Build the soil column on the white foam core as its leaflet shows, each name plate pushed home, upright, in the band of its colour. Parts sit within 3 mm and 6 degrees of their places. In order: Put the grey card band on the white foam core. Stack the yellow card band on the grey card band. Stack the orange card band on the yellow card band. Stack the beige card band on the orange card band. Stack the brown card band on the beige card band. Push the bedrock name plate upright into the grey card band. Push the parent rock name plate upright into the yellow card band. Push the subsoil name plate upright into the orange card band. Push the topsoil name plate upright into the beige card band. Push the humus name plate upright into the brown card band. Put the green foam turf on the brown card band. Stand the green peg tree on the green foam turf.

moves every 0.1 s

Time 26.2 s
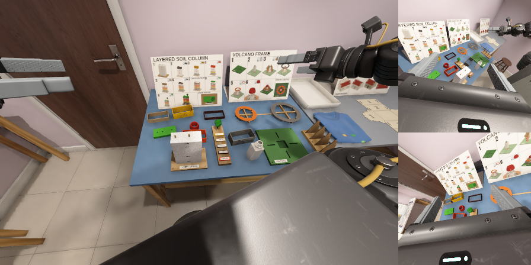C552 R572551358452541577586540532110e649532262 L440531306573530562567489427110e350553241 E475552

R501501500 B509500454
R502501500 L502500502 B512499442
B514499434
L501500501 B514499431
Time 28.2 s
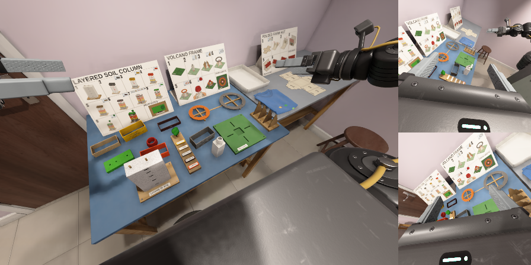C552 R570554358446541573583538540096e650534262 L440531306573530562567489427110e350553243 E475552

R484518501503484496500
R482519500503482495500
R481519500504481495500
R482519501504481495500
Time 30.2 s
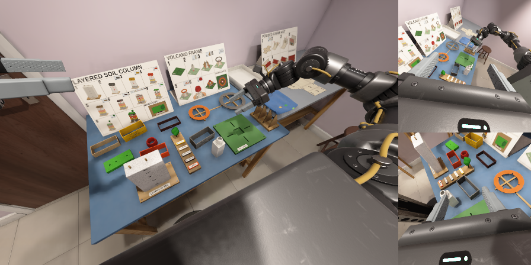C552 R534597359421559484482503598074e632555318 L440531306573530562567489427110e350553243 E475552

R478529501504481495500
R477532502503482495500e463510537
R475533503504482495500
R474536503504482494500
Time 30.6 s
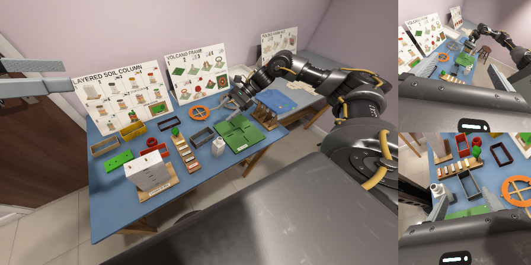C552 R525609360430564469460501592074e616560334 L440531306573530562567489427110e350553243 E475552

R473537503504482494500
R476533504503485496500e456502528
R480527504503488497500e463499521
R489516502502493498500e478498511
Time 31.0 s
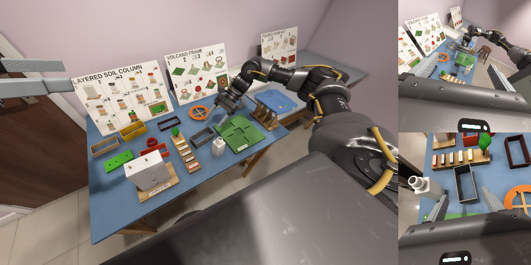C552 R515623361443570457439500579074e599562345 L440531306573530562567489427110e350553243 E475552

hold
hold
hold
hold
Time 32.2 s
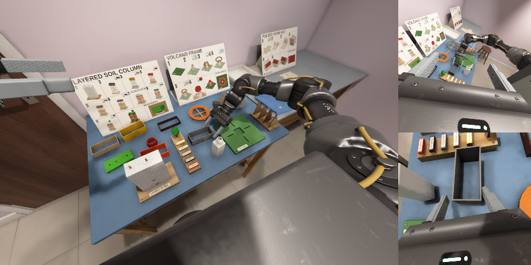C552 R512641359444571457440500580074e593571346 L440531306573530562567489427110e350553243 E475552

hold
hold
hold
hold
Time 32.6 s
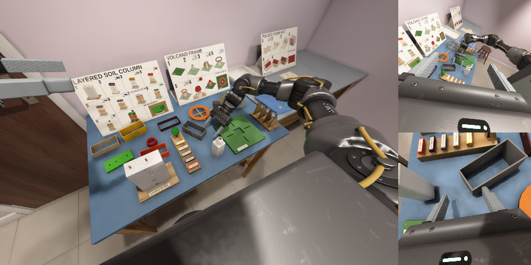C552 R512641359444571457440500580074e594571346 L440531306573530562567489427110e350553243 E475552

hold
R507488505
R513478510500502499500
R509477510500508497500
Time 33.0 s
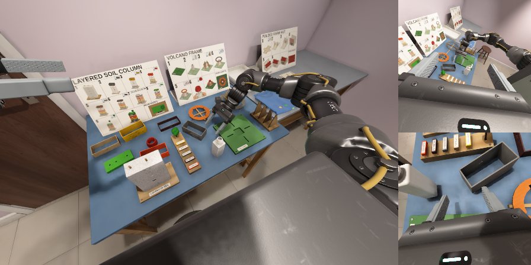C552 R515635361443571459442501581074e595568346 L440531306573530562567489427110e350553243 E475552

R500484505500514495500
R493492501500518495500
R489496500500519495500
R488498500501519494500
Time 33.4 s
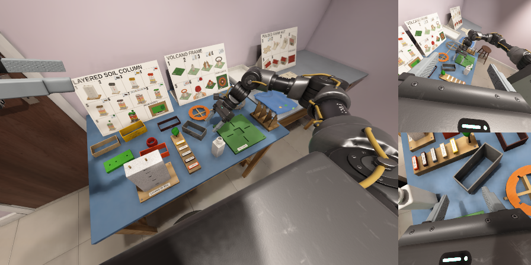C552 R513632362441575471461504592074e601568343 L440531306573530562567489426110e350553243 E475552

R489498499501519494500
R489498499500519495500
R489498499500519495500
R490499499500519494500
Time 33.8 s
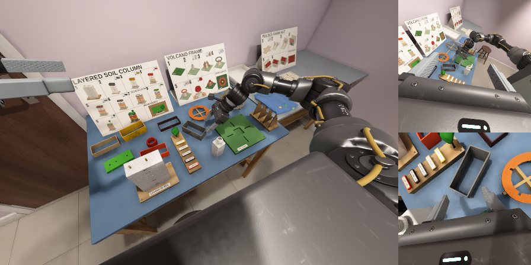C552 R507631362442581490491506599074e603569342 L440531306573530562567489427110e350553243 E475552

R490499498501519494500
R490498498501519494500
R490498498500519494500
R490498499500519494500
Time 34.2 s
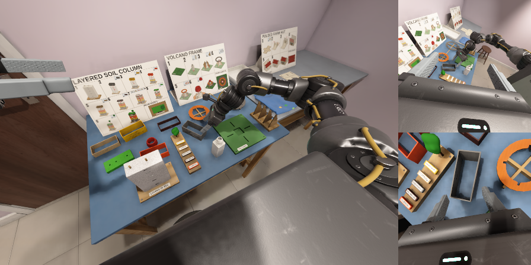C552 R504631361449586505519505598074e599569344 L440531306573530562567489427110e350553243 E475552

R490498499501519494500
R491498499501519494500
R491498498500519494500e472492513
R492498498500516495500e472488512
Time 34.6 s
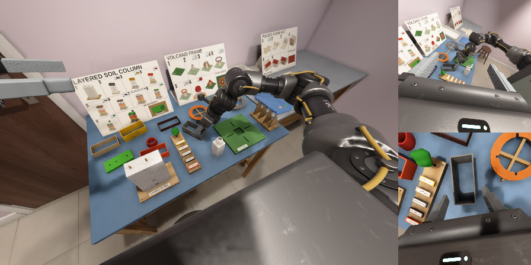C552 R500630361459589518545502590074e590568348 L440531306573530562567489427110e350553243 E475552

R494498498500513496500e477484511
R497500499500508497500e485489507
hold
hold
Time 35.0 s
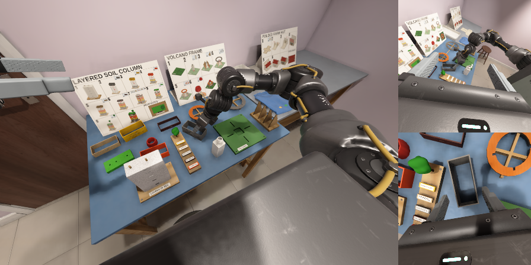C552 R499630360464591522553500585074e583563351 L440531306573530562567489427110e350553243 E475552

hold
hold
R498509500
R497518501
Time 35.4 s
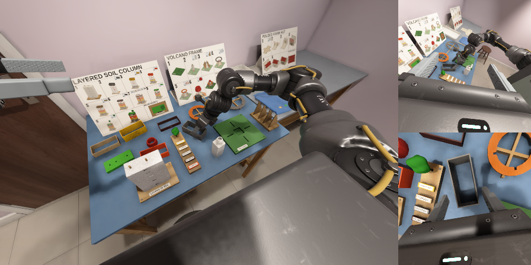C552 R498632360464591522553500585074e583564351 L440531306573530562567489427110e350553243 E475552

R497526502
R497528503
R497526502
R497521501
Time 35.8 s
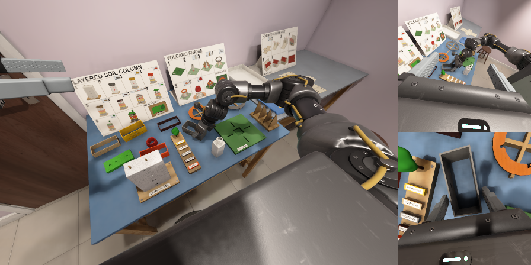C552 R497643361464591522553500585074e582571350 L440531306573530562567489427110e350553243 E475552

R499512500
R500504500
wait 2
R500499500500500500497
hold
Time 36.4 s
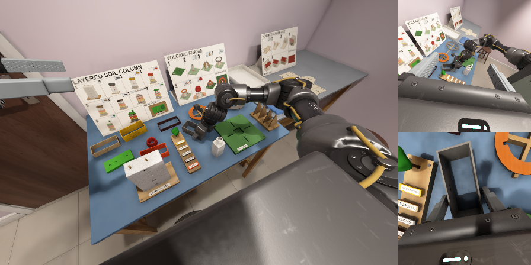C552 R496645362464591522553500585074e582573350 L440531306573530562567489427110e350553243 E475552

hold
R500500500500500500497
hold
R500500500500500500497
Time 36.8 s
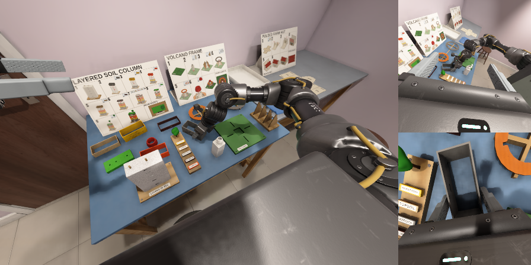C552 R496645362464591522553500585068e582573350 L440531306573530562567489427110e350553243 E475552

hold
R500500500500500500497
hold
R500500500500500500497
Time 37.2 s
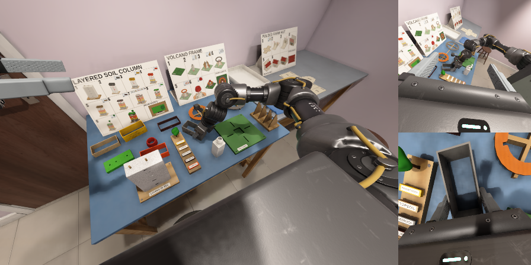C552 R496645362464591522553500585062e582573350 L440531306573530562567489427110e350553243 E475552

hold
R500500499500500500497
hold
R500500500500500500497
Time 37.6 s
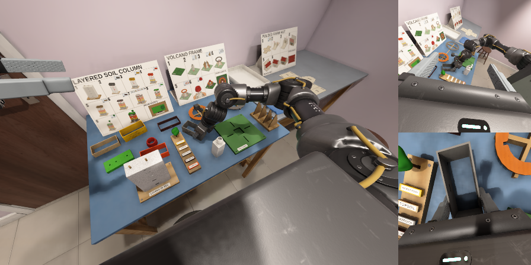C552 R496645361464591522553500585058e582573350 L440531306573530562567489427110e350553243 E475552

R501497500500498500500
R502491500500495500500
R503488500500490501500
R504492499500486501500
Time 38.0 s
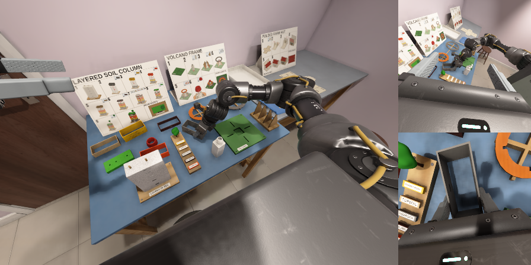C552 R497642361463591520547500589058e584571350 L440531306573530562567489427110e350553243 E475552

R505497499500483500500
R506499500500482500500
R505498500500482500500
R506499499500481500500
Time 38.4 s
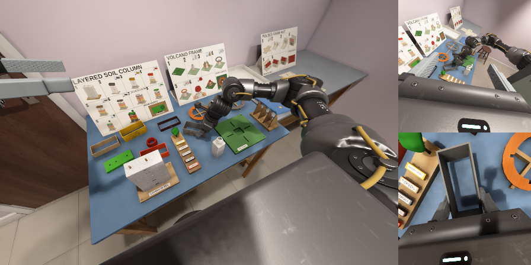C552 R499641361459591511526500597058e588570348 L440531306573530562567489427110e350553243 E475552

R506500499500481500500
R506501499500482500500
R506501499500482500500
R507502499500482500500e501494501
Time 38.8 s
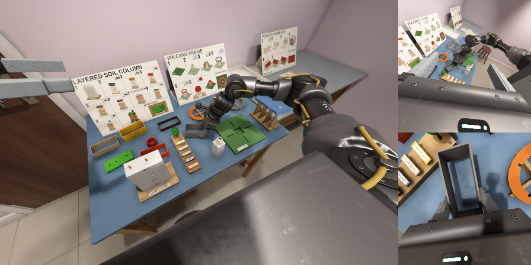C552 R502641361458591499496500600058e590569348 L440531306573530562567489427110e350553243 E475552

R507502499500482500500
R506502499499483500500
R504504499499487500500
R503509499500493500500
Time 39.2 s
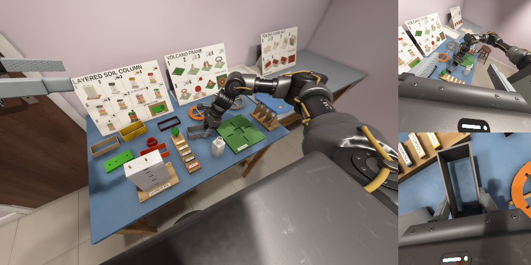C552 R504642361459590488473500596058e589567349 L440531306573530562567489427110e350553243 E475552

R502509499500497500500
hold
R500501500
hold
hold
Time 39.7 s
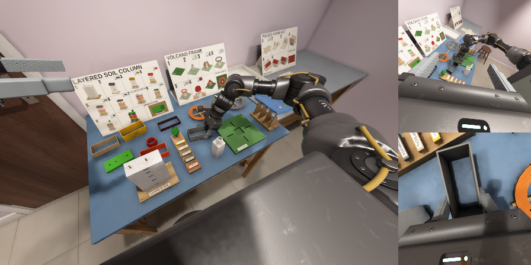C552 R505644360459590487471500596058e589568349 L440531306573530562567489427110e350553243 E475552

R500500500500500500516
hold
hold
hold
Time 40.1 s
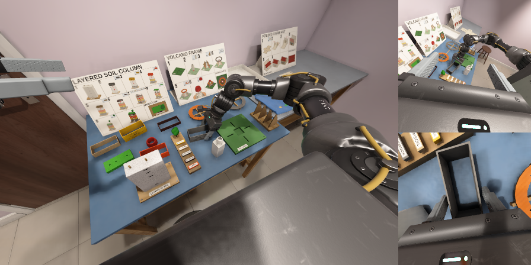C552 R505644360460591487471500596074e589568349 L440531306573530562567489427110e350553243 E475552

hold
hold
R501500500500500502500
R503498501499500505500
R505497502498500508500
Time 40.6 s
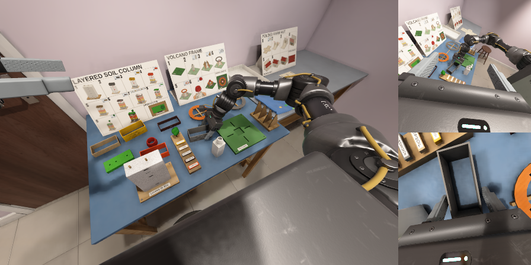C552 R505644361455589487471500596074e591569348 L440531306573530562567489427110e350553243 E475552

R506496502497500509500
R506496502497500510500
R506495502497500510500
R507496502497500510500
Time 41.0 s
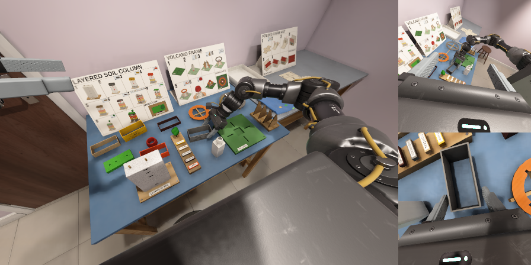C552 R508642361444581483471500596074e598570344 L440531306573530562567489427110e350553243 E475552

R506496502497500510500
R506496501497500509500
R506496502497500509500
R504497501498500507500
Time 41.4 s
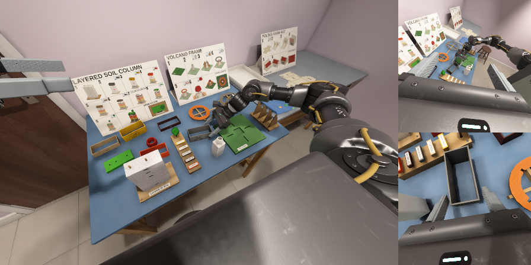C552 R510641362434572480471500596074e604572341 L440531306573530562567489427110e350553243 E475552

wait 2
R500500500
hold
R500500500500500500497
hold
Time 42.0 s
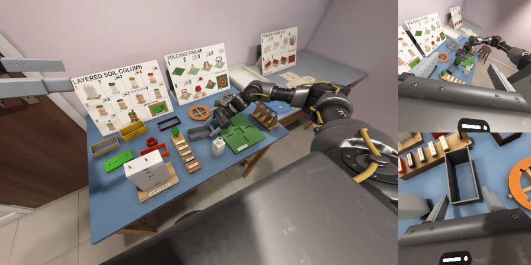C552 R510640362433571479471500596074e605572340 L440531306573530562567489427110e350553243 E475552

hold
R500500500500500500497
R500500500500500500497
R500500500500500500497
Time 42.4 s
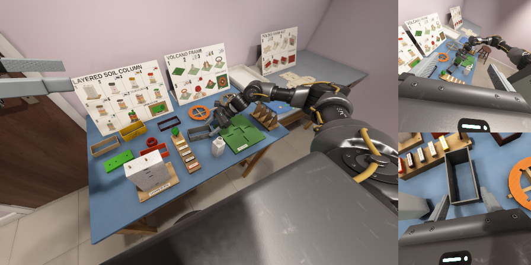C552 R510640362433571479471500596068e605572340 L440531306573530562567489427110e350553243 E475552

R500500499500500500497
R500500499500500500497
R501500500500500500497
R500499500500500500497
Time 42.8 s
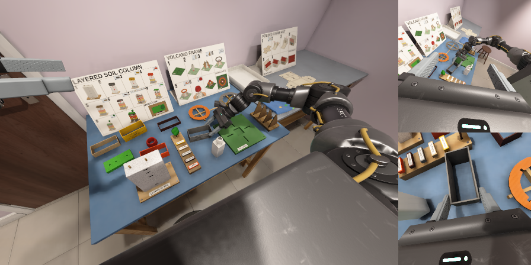C552 R510641362433571479471500596062e605572340 L440531306573530562567489427110e350553243 E475552

R500499500500500500497
R500500500500500500497
R500500500500500500497
R500500500500500500497
R500498500
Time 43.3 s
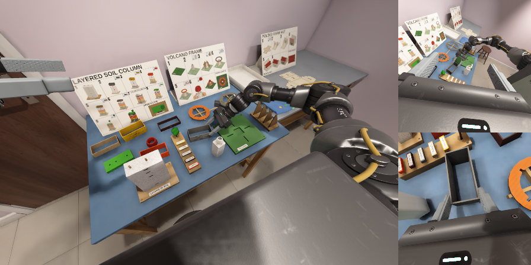C552 R510640362433571479471500596058e605572340 L440531306573530562567489427110e350553243 E475552

R500487500500500500497
R499473499
R496459495
R493451491500499500500
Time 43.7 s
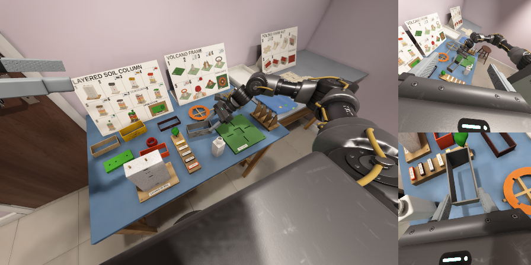C552 R510631361433571480471500596058e607568340 L440531306573530562567489427110e350553243 E475552

R490449486500498500500
R486449483
R483450480500498500500
R482452478500497500500e493478506
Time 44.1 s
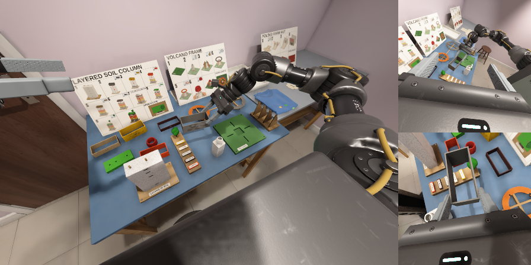C552 R504607354433571478468499595058e607560341 L440531306573530562567489427110e350553243 E475552

R481455475499497500500
R478457473499497500500
R476462469500497500500
R473465467500496501500
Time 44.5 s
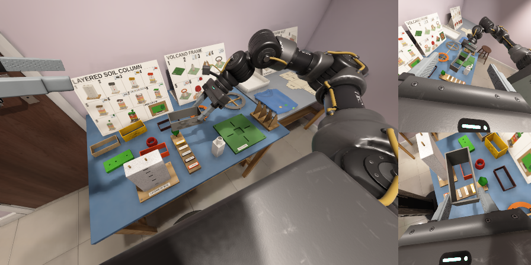C552 R496592344434571476465500594058e601552345 L440530306573530562567489427110e350553243 E475552

R472469464500496501500
R470471462500496500500
R470474461500496500500
R469478461499496500500
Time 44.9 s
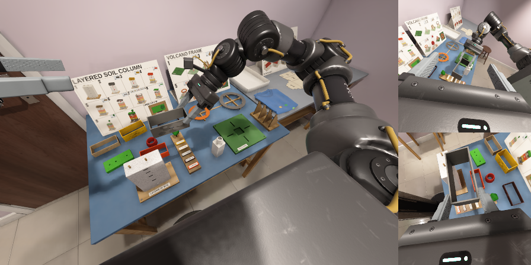C552 R483579326436571472459499591058e589546350 L440530306573530562567489427110e350553243 E475552

R468486459499495500500
R467495458500495500500
R467507459500496501500
R470517462500496501500e456506507
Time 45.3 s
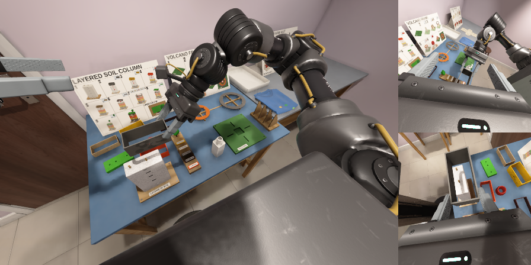C552 R469579310438571468454500589058e570543355 L440530306573530562567489427110e350553243 E475552

R476523468e462511505
R483521478500498500500e471512503
R491514488e484510502
R497505496e494504500
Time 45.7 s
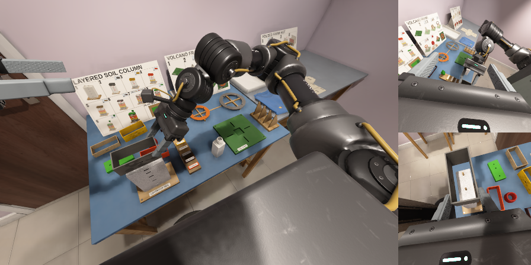C552 R463586302439571466452500587058e557548356 L440531306573530562567489427110e350553243 E475552

Re500501500
hold
hold
R500510500
